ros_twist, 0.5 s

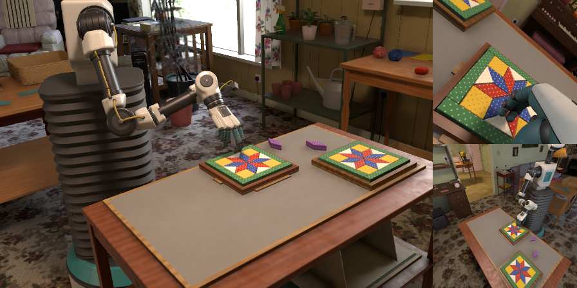R 418 -441 67, 1 0 -100, 40 -92 0, 46, tips 15 17 125, 24 78 126, 6 78 126, -10 41 65, -22 39 58. Base. Camera 135 -1716 656, 16 90 -41, 98 -20 -5

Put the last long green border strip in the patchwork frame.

twist: {linear: {x: 0.086, y: 0.052, z: 0.088}, angular: {x: 0.00, y: 0.00, z: 0.00}}
gripper: {position: 0.096}
thumb: {thumb_x: 0.002, thumb_y: -0.030, thumb_z: -0.001}
index: {index_x: 0.000, index_y: 0.031, index_z: -0.001}
middle: {middle_x: 0.000, middle_y: 0.031, middle_z: 0.001}
ring: {ring_x: 0.000, ring_y: 0.000, ring_z: 0.000}
little: {little_x: 0.000, little_y: 0.000, little_z: 0.000}
cmd_vel: {linear: {x: 0.000, y: 0.000}, angular: {z: 0.000}}
